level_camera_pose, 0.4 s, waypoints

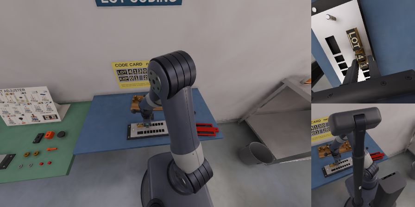R -57 670 360, -2 100 0, -10 0 100, 24. Base. Head -6 50. Camera 713, 0 77 64, 100 0 0
R486667340498600500490500600024 B500500500 E500500

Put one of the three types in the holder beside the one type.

R485664340498600500490500600024
